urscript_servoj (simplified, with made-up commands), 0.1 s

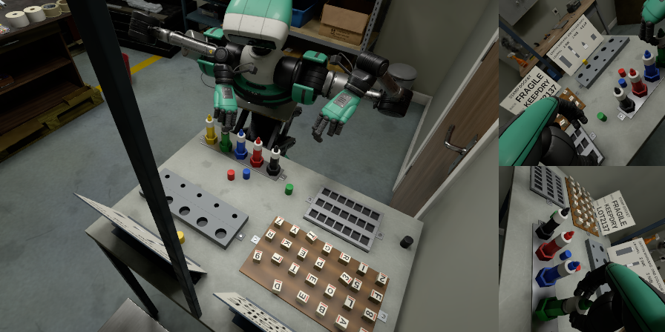R joints 141 36 -95 130 85 -70 53, 408 9 979, 15 -17 -97, 74 67 0, 21, tips 15 28 124, 24 63 125, 6 64 125, -11 43 55, -22 42 50. L joints 149 97 -88 123 108 -93 8, 386 340 1062, 0 0 -100, -91 42 0, 47, tips 15 -16 125, 24 -78 126, 7 -77 125, -10 -40 66, -21 -39 60. Torso joints 138. Base. Camera 1084 399 1639, -61 -26 -75, -43 90 3
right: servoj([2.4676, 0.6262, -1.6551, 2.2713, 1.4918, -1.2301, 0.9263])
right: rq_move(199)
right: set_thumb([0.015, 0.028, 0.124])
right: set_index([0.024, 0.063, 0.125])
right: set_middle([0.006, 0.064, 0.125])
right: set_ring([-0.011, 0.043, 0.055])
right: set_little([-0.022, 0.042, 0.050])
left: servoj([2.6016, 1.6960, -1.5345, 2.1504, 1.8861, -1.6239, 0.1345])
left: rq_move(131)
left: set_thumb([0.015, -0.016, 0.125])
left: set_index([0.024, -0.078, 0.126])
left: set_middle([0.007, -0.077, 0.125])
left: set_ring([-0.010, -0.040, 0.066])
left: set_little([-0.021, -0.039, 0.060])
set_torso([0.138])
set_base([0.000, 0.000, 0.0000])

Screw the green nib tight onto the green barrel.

right: servoj([2.4571, 0.6272, -1.6661, 2.2860, 1.4673, -1.2235, 0.9422])
right: rq_move(238)
right: set_thumb([0.016, 0.040, 0.121])
right: set_index([0.023, 0.057, 0.124])
right: set_middle([0.006, 0.059, 0.123])
right: set_ring([-0.011, 0.044, 0.055])
left: rq_move(132)
left: set_thumb([0.016, -0.016, 0.125])
left: set_ring([-0.010, -0.040, 0.065])
left: set_little([-0.021, -0.039, 0.059])
set_base([0.000, 0.000, -0.0004])
